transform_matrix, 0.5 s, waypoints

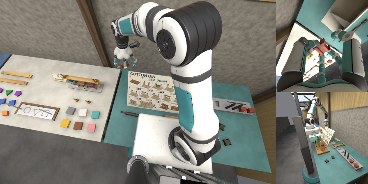R 482 363 1096, -6 2 -100, -96 27 7, 38, tips 0 -26 147, 50 -17 147, 16 23 147, -17 23 147, -50 -16 147. Base. Camera 3 200 1723, 43 7 -90, 16 -99 0
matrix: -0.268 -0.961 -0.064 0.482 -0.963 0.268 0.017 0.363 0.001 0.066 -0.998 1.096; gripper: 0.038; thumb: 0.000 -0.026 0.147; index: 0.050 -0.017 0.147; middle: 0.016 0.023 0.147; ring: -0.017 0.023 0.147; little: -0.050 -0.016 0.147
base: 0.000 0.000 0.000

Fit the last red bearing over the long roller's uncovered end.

matrix: -0.466 -0.883 -0.059 0.475 -0.885 0.465 0.025 0.327 0.005 0.064 -0.998 1.113; gripper: 0.024; thumb: 0.000 -0.016 0.143; index: 0.051 -0.017 0.147; middle: 0.013 0.016 0.145; ring: -0.013 0.016 0.144
